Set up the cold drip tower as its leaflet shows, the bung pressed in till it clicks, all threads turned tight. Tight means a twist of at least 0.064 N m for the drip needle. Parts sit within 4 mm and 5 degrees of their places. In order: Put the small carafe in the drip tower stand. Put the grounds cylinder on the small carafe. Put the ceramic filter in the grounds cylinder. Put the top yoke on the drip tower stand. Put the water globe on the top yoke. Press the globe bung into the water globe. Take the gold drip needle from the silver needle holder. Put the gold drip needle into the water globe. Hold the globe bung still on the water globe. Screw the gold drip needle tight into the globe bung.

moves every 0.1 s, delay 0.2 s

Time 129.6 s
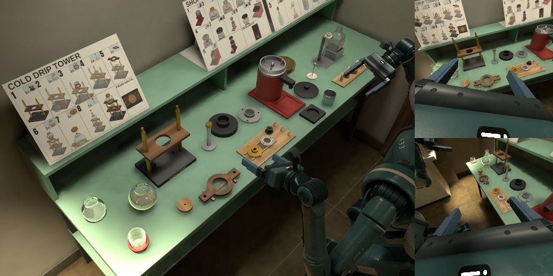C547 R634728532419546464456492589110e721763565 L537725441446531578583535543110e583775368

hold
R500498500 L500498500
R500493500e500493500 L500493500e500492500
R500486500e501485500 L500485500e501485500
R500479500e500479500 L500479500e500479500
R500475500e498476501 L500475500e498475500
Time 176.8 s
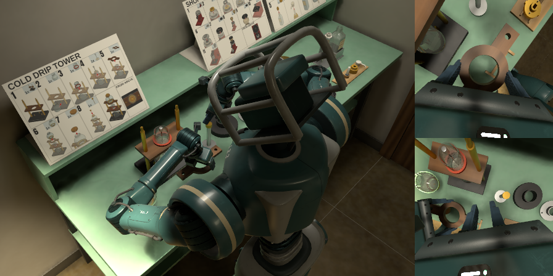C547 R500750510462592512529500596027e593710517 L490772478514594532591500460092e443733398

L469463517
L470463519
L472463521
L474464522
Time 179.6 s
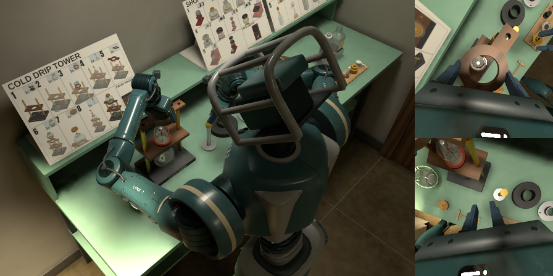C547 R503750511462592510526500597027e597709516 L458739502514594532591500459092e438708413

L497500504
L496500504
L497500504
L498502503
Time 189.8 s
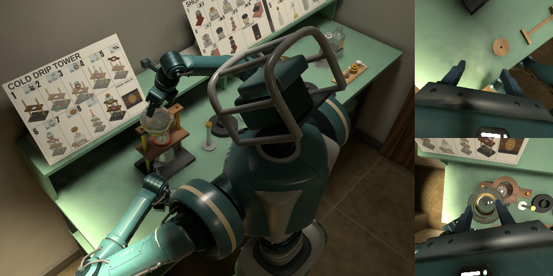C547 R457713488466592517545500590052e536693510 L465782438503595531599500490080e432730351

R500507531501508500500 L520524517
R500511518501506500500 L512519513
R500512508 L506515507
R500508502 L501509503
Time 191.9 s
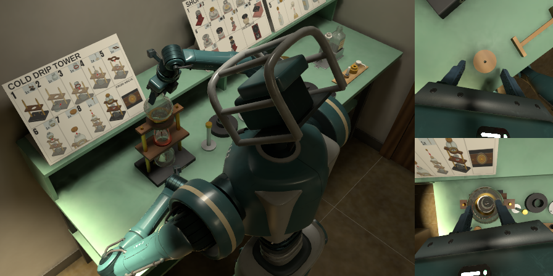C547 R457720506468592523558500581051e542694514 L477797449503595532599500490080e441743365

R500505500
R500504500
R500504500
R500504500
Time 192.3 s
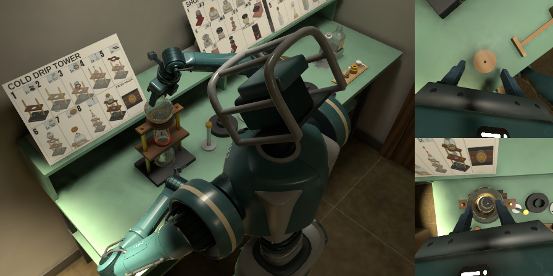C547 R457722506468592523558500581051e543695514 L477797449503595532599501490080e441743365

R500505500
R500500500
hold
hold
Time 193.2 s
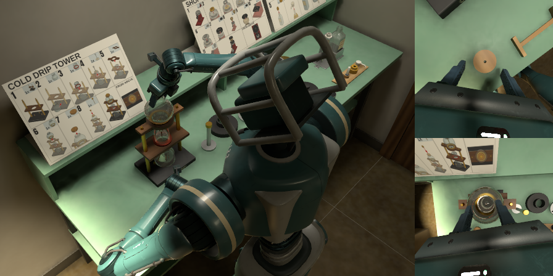C547 R457723506468592523558500581051e543695514 L477797449503595532599500490080e441743365

hold
hold
hold
hold
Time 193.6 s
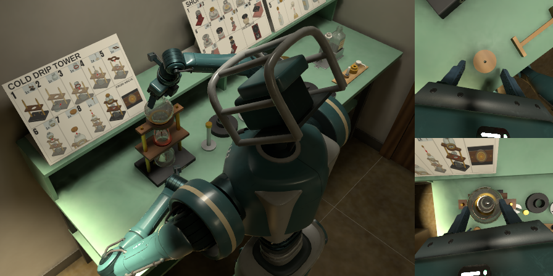C547 R457723506468592523558500581066e543695514 L477797449503595532599501490080e441743365

R502493499 L501507503500500500495
R504487497 L502514507
R505487497 L503517508
R504491498 L501517506
R502494499 L500513504
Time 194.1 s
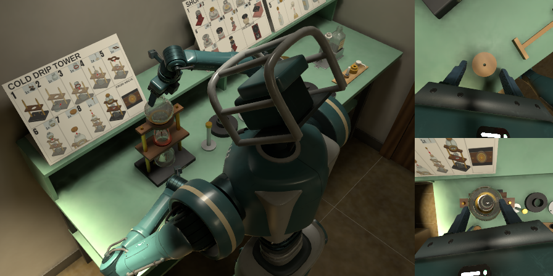C547 R458719505468592523558500581066e543694514 L477801451503595532599500490075e442744366

L500508503
R500500500 L500504501
hold
L500500500
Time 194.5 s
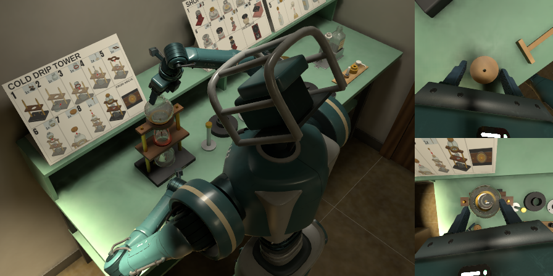C547 R459717504468592523558500581066e543692514 L477807452503595531599501490075e444746367

L500500500500500499470
hold
hold
hold
hold
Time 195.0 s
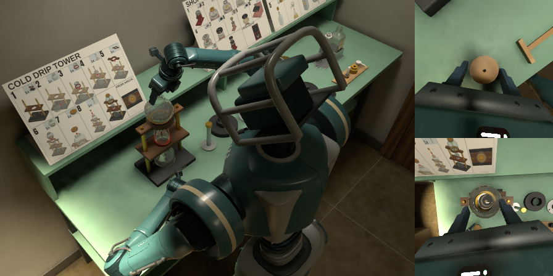C547 R459717504468592523558500581066e543693514 L477807452504595531599500490064e444746367

hold
hold
hold
R507498497499500499480 L500492500
R516497494498499497500 L500482501
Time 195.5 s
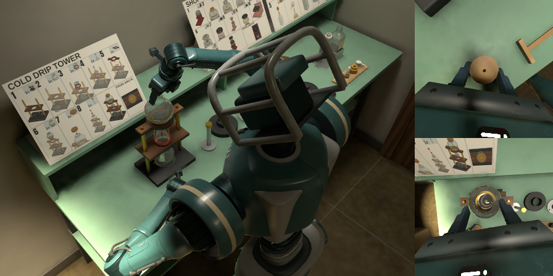C547 R459717504468592523558500581066e543693514 L477807452504595531599500490056e444746367

R528503496497498496500 L499470502500498501500
R538512501497498494500 L497462503500496500500
R541523509496497493500 L495455507500493500500
R537532515495496493500 L493452511500491500500
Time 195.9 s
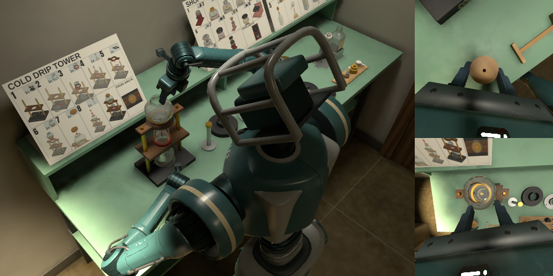C547 R468718503472594520557500582047e547693516 L477797453502595532600500492056e443744368

R532537520495497493500 L492451513500491500500
R529539522496497493500 L491451514499491500500
R526540523496497492500 L490451515499491501500
R524541524495497492500 L491451517500491501500
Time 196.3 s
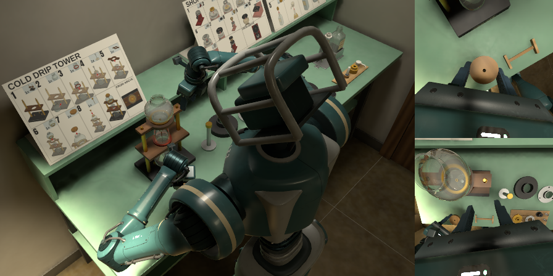C547 R483732510481597512553500585046e562699520 L474775458499595532600500505056e439741374

R521542524495497493500 L491452518500491500500e489472531
R519542524496497494500 L490453518500491500500e484461531
R516540522497497494500 L490454519500491500500e484454529
R514536520497497494500 L490454521500491500500e485447527
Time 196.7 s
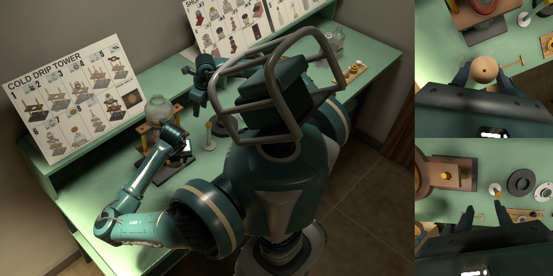C547 R494750521492600505548500587046e572705520 L470753465494595532598500519056e436732388

R510529514498498495500 L489455523500491500500e489443525
R505522508498499497500 L489456524500491500500e496450523
R502515503 L489457526500491500500e502452523
R501509501 L489459530500491500500e506458521
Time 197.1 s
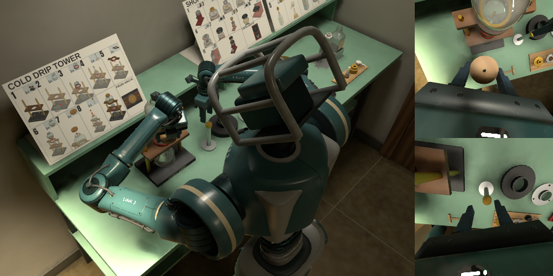C547 R499765528500600500545500589046e574709519 L465733475489595530595500533056e430709400

L488462534501491500500
L488467537501491500500
L488478539500492501500
L490491538500493501500
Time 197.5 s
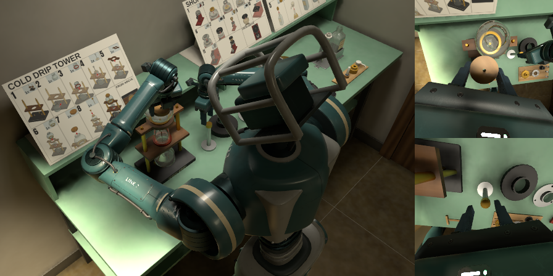C547 R499769529500600499545501589046e573711518 L460715488486595528589500545056e433691410

L493505528501494501500
L495513517501496501500
L498513508501498500500
L500509502
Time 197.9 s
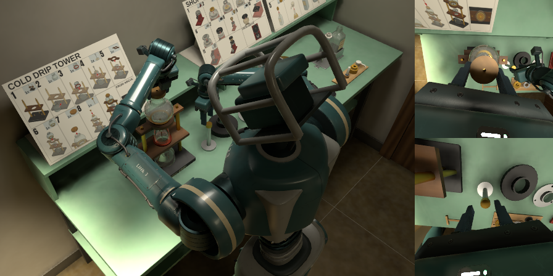C547 R499769529500600499545501589046e573711518 L457713502482595526584500554056e442685420

L500505500
hold
hold
hold
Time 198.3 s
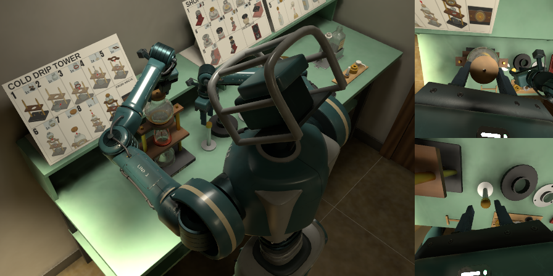C547 R499768529500600499545501589046e573711518 L456716504482595527583500555056e443687421

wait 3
L500501501
L500502502
L500503503
L500505502
L500506500
L500505500
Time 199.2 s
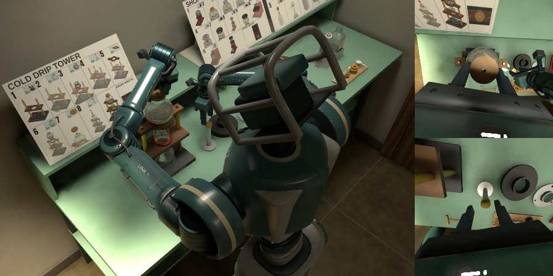C547 R499768529500600499545501589046e573711518 L456717504482595527583500555056e443687422

L499505500
L500505500
L500505500
L500505500
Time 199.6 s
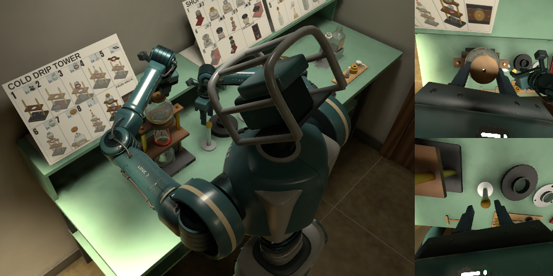C547 R499768529500600499545501589046e573711518 L456720505482595527583500555056e443688421

L500507500
L500509500
L500511500
L500513500
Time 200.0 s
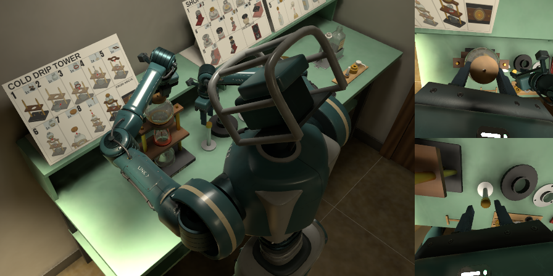C547 R499768529500600499545501589046e573711518 L456720505482594528583500556056e443689421

L501513500
L501512500
hold
R499501501
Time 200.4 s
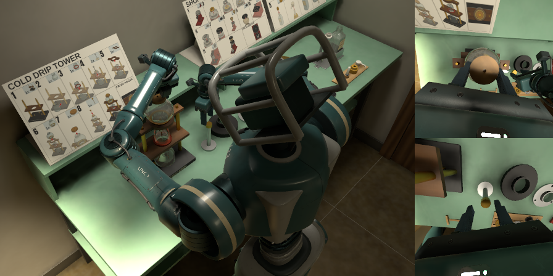C547 R499768529500600499545501589046e573711518 L456721505481594528583500556056e442690421

hold
L500508499
L500502499
L500497499
L501494499
L501493500
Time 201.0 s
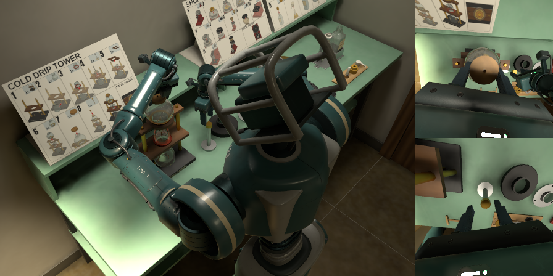C547 R499769529500600499545501589046e573711518 L456721505482594528583500556055e442689421

hold
hold
hold
hold
hold
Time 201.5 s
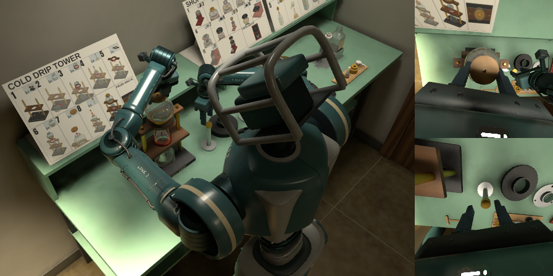C547 R499769529500600499545501589046e573711518 L456720504482595527583500555055e443688421

L500501500
L500503500
L500504499
L500503499500500500517
L500502500
hold
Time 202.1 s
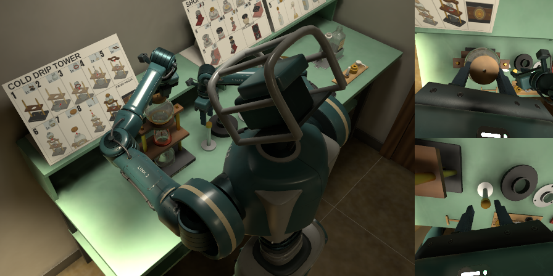C547 R499769529500600499545501589046e573711518 L456721504482595527583500555055e443689421

hold
hold
hold
R504506499501500500496 L501496498
R508512499 L501491497
